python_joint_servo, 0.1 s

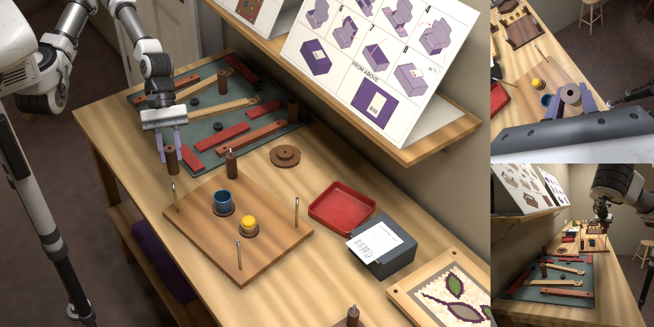R joints -45 111 87 143 53 33 30, 437 -286 1014, -27 -66 -70, -92 38 0, 28. Torso joints 642. Base. Camera 49 -1279 2018, 37 61 -70, 83 -55 -4
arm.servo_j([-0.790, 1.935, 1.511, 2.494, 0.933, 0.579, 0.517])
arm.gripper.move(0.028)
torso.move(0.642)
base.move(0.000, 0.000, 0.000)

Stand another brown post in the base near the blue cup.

arm.servo_j([-0.733, 1.934, 1.520, 2.508, 1.018, 0.552, 0.406])
arm.gripper.move(0.022)
